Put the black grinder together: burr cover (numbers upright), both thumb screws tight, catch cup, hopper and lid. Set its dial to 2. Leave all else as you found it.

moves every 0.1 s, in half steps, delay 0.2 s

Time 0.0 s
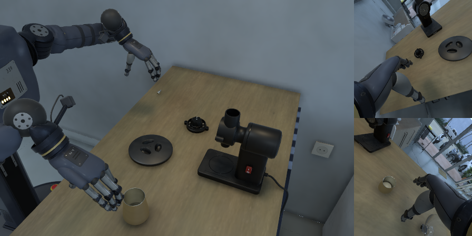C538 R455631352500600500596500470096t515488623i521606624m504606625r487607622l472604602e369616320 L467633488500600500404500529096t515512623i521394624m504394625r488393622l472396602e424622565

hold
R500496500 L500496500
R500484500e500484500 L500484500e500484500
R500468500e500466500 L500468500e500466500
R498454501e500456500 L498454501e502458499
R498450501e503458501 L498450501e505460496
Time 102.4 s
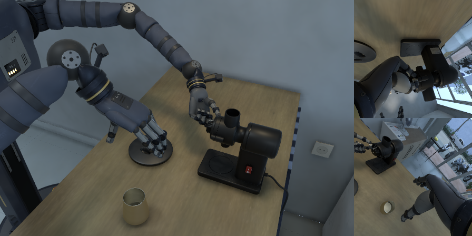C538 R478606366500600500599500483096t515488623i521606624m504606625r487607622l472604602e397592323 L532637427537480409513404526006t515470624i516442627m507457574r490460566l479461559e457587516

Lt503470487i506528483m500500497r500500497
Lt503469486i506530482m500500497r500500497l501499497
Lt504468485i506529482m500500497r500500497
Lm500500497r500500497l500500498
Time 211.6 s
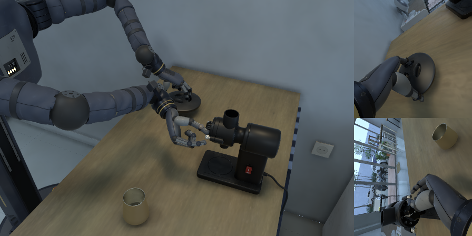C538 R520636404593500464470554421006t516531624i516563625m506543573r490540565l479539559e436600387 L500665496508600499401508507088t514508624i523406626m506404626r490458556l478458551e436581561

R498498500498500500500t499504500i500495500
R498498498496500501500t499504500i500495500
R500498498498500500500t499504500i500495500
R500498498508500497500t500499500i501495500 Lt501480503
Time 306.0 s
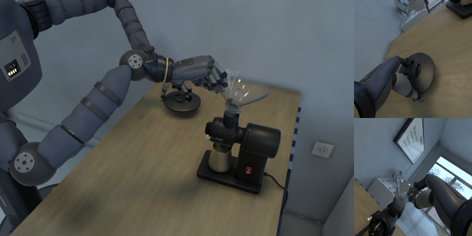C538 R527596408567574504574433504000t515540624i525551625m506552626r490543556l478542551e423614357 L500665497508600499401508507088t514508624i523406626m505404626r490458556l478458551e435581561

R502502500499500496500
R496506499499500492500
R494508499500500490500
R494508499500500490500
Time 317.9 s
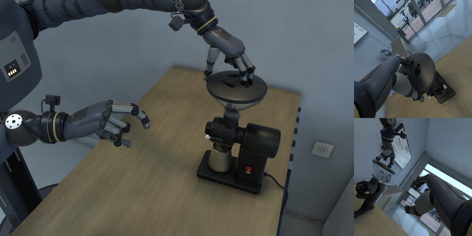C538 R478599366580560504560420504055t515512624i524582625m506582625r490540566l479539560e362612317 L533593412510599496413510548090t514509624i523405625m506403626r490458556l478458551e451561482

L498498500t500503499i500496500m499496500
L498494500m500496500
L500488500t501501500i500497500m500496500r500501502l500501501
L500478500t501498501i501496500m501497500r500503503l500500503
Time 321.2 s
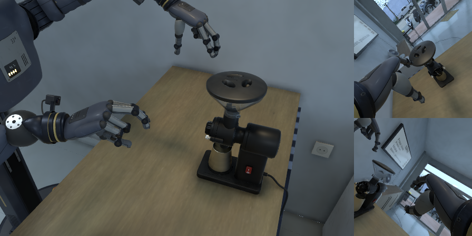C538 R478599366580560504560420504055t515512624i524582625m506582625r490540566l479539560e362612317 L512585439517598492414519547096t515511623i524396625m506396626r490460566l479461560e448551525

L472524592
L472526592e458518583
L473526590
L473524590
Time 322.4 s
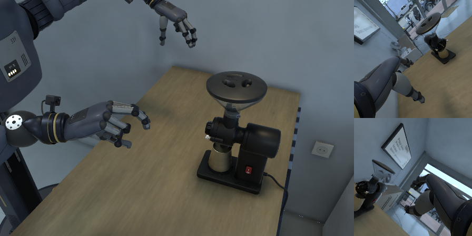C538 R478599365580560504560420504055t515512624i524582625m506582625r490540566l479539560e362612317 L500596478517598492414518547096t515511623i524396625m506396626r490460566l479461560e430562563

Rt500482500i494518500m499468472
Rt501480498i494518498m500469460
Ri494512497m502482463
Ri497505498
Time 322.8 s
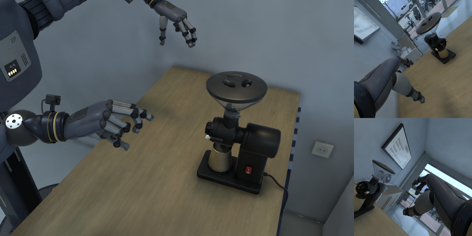C538 R478599366580560504560420504063t515498625i519598626m504555605r490540566l479539560e362612317 L500596479517598492414518547096t515511623i524396625m506396626r490460566l479461560e430562563

hold
Rt500499500m500500497
hold
hold
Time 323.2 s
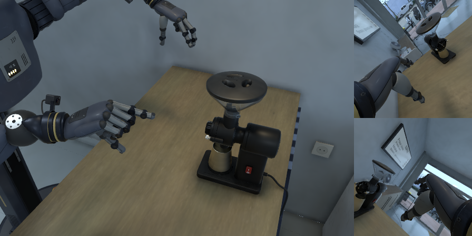C538 R478599366580560504560420504070t516488623i515603624m506544575r490540566l479539560e362612317 L500596479517598492414519547096t515511623i524396625m506396626r490460566l479461560e430562563

R500502502496500501500i500499500
R510512521480496500500t500509501i500491501
R521524541463492498500t500511501i500488500
R527530548453490498500t500513501
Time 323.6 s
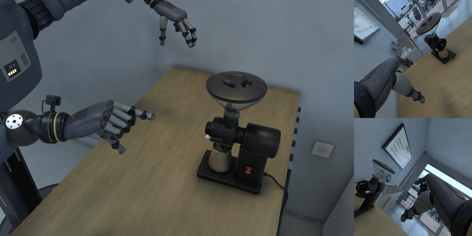C538 R478599366580560503560420507069t515488623i515600625m506544574r490540566l479539560e362612317 L500596479517598492414519547096t515511623i524396625m506396626r490460566l479461560e430562563

R527530550451490499500t500512500i500496498
R527530548453490498500t500513500i500492499
R525532548453490498500t500511500i500494500
R525532548453490498500t500505500i500494500
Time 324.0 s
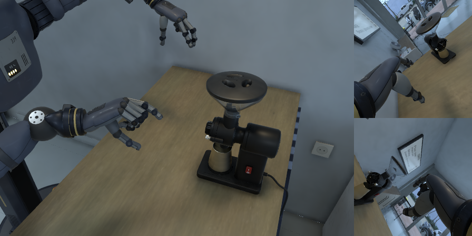C538 R484606376581558488557427538047t516505624i515589625m506544574r490540566l479539560e372616320 L500596479517598492414518547096t515511623i524396625m506396626r490460566l479461560e430562563

R525532548453490498500t499500500i500498500
R525532548453490498500t500509499i500488499m500500499r500500499l500500499
R525532546453490498500t500501500i500498500m500499500r500500501l501500500
R525532548453490498500t501509499i501490499m500500499r500500499l500500499
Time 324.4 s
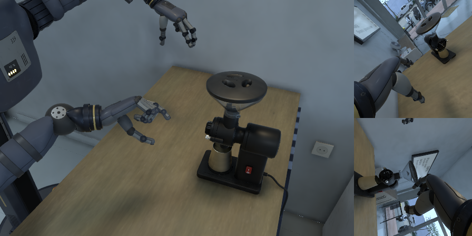C538 R489612386583550474553445565036t515512624i515582625m506544574r490540566l479539560e382618324 L500596479517598492414518547096t515511623i524396625m506396626r490460566l479461560e430562563

R525532546451490499500t500497500i500504500m500500501r500500501l500500501e551492523
R525532546451490499500e551488523
R525532546453490498500i499506501
R525534546453490500500
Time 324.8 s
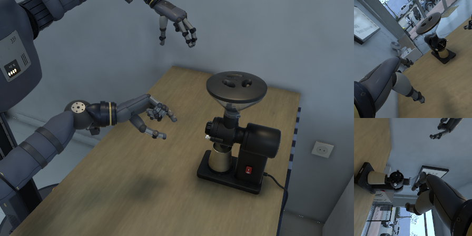C538 R495619396586537464547472584028t516517624i516576625m506544574r490540566l478539560e393618329 L500596479517598492414519547096t515511623i524396625m506396626r490460566l479461560e430562563

R526534546453490500500
R526534546453490498500
R525532546453490498500
R524532544453490498500
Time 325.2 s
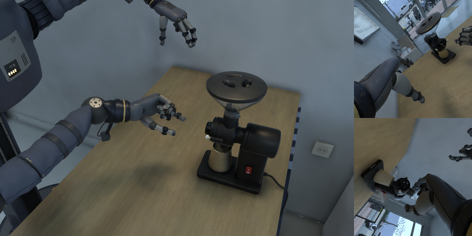C538 R501626406589522460540504592033t515514624i515580626m506544575r490540566l478539560e404616336 L500596479517598492414518547096t515511623i524396625m506396626r490460566l479461560e430562563

R524532544453490498500
R526532542453490500500
R529530537457492499500e542480541
R530520519473494499500
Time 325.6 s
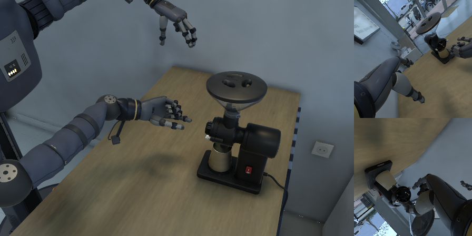C538 R507632416592506462534536587033t515514624i515580626m506544575r490540566l478539560e414615344 L500596479517598492414518547096t515511623i524396625m506396626r490460566l479461560e430562563

R525506502
R513500496
hold
hold
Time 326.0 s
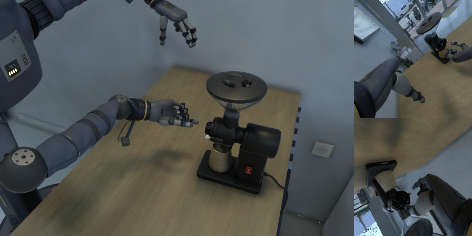C538 R513636419593499464531550581033t515514624i515580626m506544575r490540566l478539560e420612351 L500596479517598492414518547096t515511623i524396625m506396626r490460566l479461560e430562563

R500500500
hold
hold
R500500498
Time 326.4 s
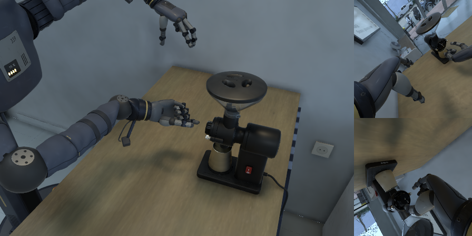C538 R513636419593500464531550581033t515514624i515580626m506544575r490540566l478539560e420612351 L500596479517598492414519547096t515511623i524396625m506396626r490460566l479461560e430562563

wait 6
R500500500
hold
R511500494498500500500t500503500i500497500m500500499l500500499
R538498483t500508499i501492499m500500498r500500498l501500498
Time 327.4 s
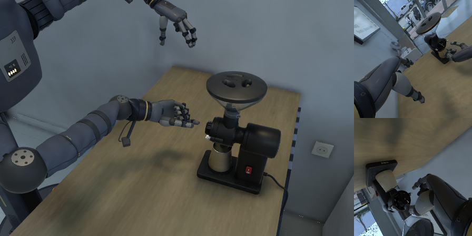C538 R513636419593500464531549581033t515514624i515580626m506544575r490540566l478539560e420612351 L500596479517598492414518547096t515511623i524396625m506396626r490460566l479461560e430562563

R553498476t500503500i500497500m500500499r500500499l501500499
R545500480t500499500i500502500m500500501r500500501
R527500489m500500501r500500501l500500501
R511498496i500502500
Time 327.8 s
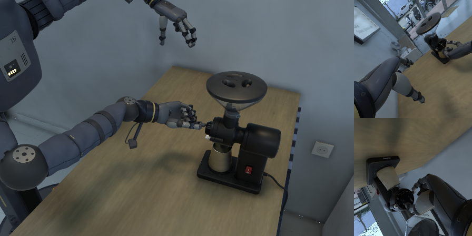C538 R520636416593500464531550581025t515519624i515574625m506544573r490540565l479539559e422610352 L500596479517598492414519547096t515511623i524396625m506396626r490460566l479461560e430562563

hold
hold
hold
Rt500505500i500495500
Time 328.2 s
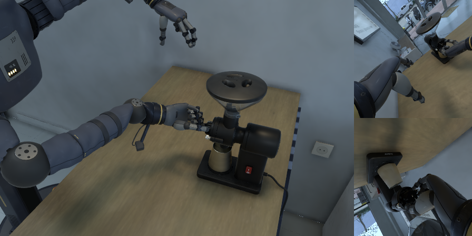C538 R523635415593500464531550581030t515516624i515578625m506544574r490540566l479539560e422609353 L500596479517598492414519547096t515511623i524396625m506396626r490460566l479461560e430562563

hold
Ri500495500
Rt500503500i500495500
Rt500501500i500498500
Rt500507499i501492498m500500498r500500499l500500499
Rt501514498i502486497m500500497r500500497l500500497
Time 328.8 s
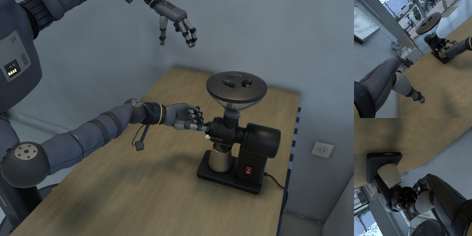C538 R523636415593500464531550581023t515520624i515573625m506544574r490540566l479539559e422609352 L500596479517598492414518547096t515511623i524396625m506396626r490460566l479461560e430562563

Rt501516497i502483496m500500497l501500497
Rt501517496i502483496m500500497r500500497
Ri502482496m500500497r500500497l501501498
Rm500500497r500500497l500500498
Rm500500497r500500497l500500498
Rm500500497r500500497l500500498
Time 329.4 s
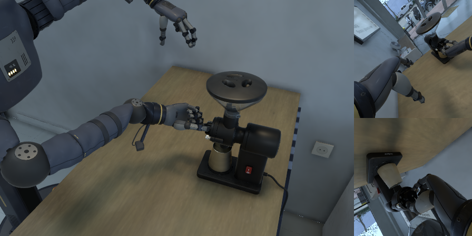C538 R523635415593500464531550581021t515522624i515572625m506544569r490540562l479540556e422609353 L500596479517598492414518547096t515511623i524396625m506396626r490460566l479461560e430562563

R498500500492500503500
R498500500479500510500m500500497r500501498l500501498
R498500500470500513500
R498500500466500512500
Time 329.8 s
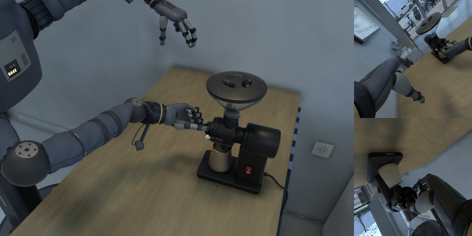C538 R523636415593500464530554579021t515522624i515572625m506544566r491540559l479540553e423609353 L500596479517598492414518547096t515511623i524396625m506396626r490460566l479461560e430562563

R498500500466500512500m500501498r499501499l500501499
R498500500466500514500
R498500500466502514500e521458525
R498500500466502514500i502483496r500501499
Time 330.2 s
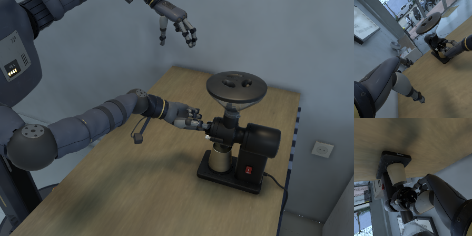C538 R523636415594500465524575562022t515521624i515572625m506544563r490541557l478541552e427600356 L500596479517598492414518547096t515511623i524396625m506396626r490460566l479461560e430562563

R500500500466500514500
R498500500466500514500
R498500500466500514500
R500500500466500514500
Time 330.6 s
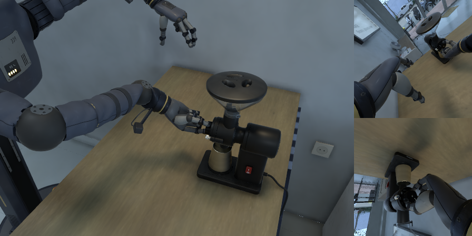C538 R523636415594500465515590541022t515521624i515572625m506545562r490542556l478542551e431593362 L500596479517598492414518547096t515511623i524396625m506396626r490460566l479461560e430562563

R498500500466500514500
R498500500466502512500
R500500500466502512500
R498500500466500514500
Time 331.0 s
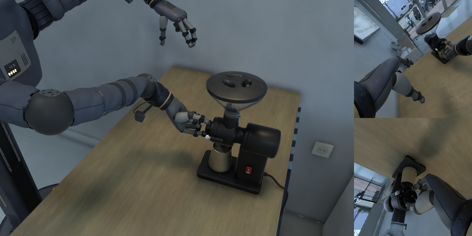C538 R523636415594500465506599516022t515521624i515572625m506545562r490542556l478542551e435588369 L500596479517598492414519547096t515511623i524396625m506396626r490460566l479461560e430562563

R498500500466500514500
R498500500466500514500
R498500500472500511500
hold
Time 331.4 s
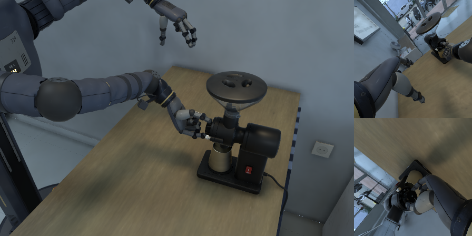C538 R523636415593500464496599490022t515521624i515571625m506545562r490542556l478542551e437586377 L500596479517598492414518547096t515511623i524396625m506396626r490460566l479461560e430562563

hold
hold
Rt500510498i501491498
R498500500504500497500t500501500i500499500
Rt500499500i500501500
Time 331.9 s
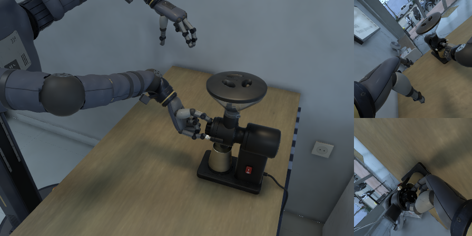C538 R523636415593500464492598481022t516521624i515571625m506545562r490542556l478542551e438585381 L500596479517598492414518547096t515511623i524396625m506396626r490460566l479461560e430562563

Rt500498500i500503500
Rt500497500i500504500
R498500500t500494500i500507500m500499502r500499502l500499501
R489500504m500499506r500499504
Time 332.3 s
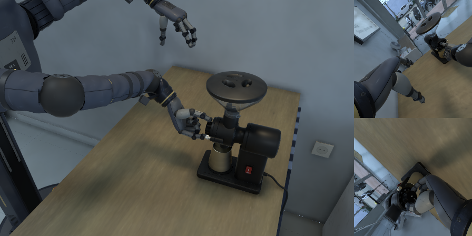C538 R523636415593500464493598482025t515518624i515573625m506545562r490542556l478542551e437585381 L500596479517598492414518547096t515511623i524396625m506396626r490460566l479461560e430562563

R479500506t500497500m500500507l500498505e499488496
R469498510m500500506r500499506l500500504
R462498515m500500506l500499503
R464500515r500500504l501500502
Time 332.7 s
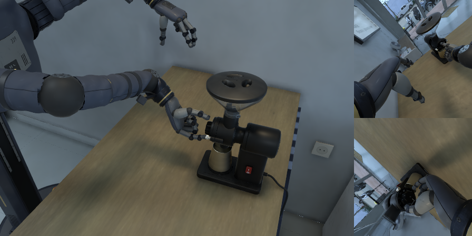C538 R521636416594500465493598482033t515513624i515580625m506544568r490541560l478540553e437584380 L500596479517598492414518547096t515511623i524396625m506396626r490460566l479461560e430562563

R472498511r500500502
R485498505m500500501r500500502l500500502
R494500503l500500502
hold
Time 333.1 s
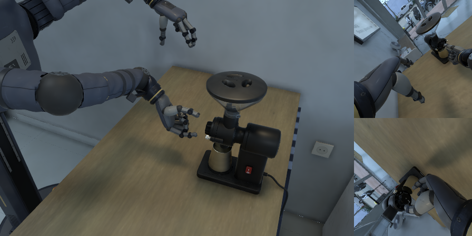C538 R513636418594500465493598482034t515513624i515580625m506544573r490540565l479540557e437583379 L500596479517598492414518547096t515511623i524396625m506396626r490460566l479461560e430562563

R500500500
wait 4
Rl500499501
R496500499t500497500i500503500
R463500488t500489500i500512500
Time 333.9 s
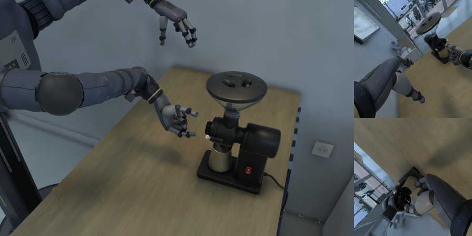C538 R513636419593500464493598482034t515513624i515580625m506544574r490540566l478540559e437583379 L500596479517598492414518547096t515511623i524396625m506396626r490460566l479461560e430562563

R427500476t500485500i500515500
R407500470
R405500468
R407500470
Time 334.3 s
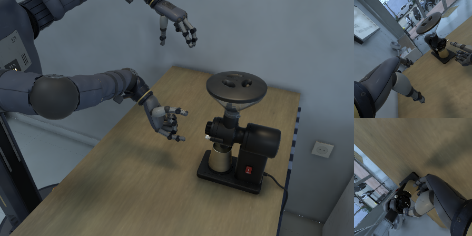C538 R502636416594500465493598482052t515501624i515593626m506544574r490540566l478539560e436582374 L500596479517598492414518547096t515511623i524396625m506396626r490460566l479461560e430562563

R412500473
R442498482
R478498492
hold
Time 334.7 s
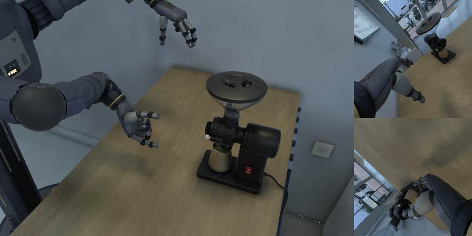C538 R483636409594500465493598482057t515497624i515596625m506544574r490540566l478539560e433581364 L500596479517598492414518547096t515511623i524396625m506396626r490460566l479461560e430562563

hold
hold
hold
hold
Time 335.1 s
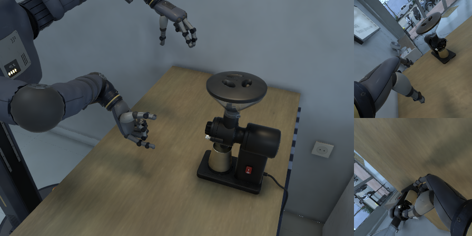C538 R482636409594500465493598482057t515497624i515596625m506544574r490540566l478539560e433581363 L500596479517598492414518547096t515511623i524396625m506396626r490460566l479461560e430562563

hold
hold
hold
hold
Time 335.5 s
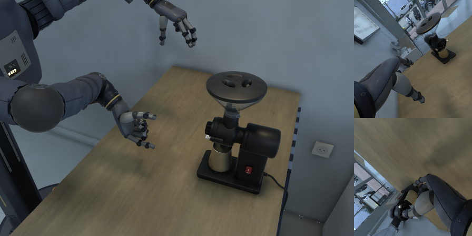C538 R482636409593500464493598482057t515497624i515596625m506544574r490540566l478539560e433581363 L500596479517598492414519547096t515511623i524396625m506396626r490460566l479461560e430562563

hold
hold
hold
hold
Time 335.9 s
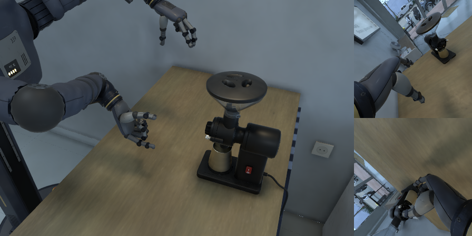C538 R482636409593500464493598482057t515497624i515596625m506544574r490540566l478539560e433581363 L500596479517598492414518547096t515511623i524396625m506396626r490460566l479461560e430562563

done
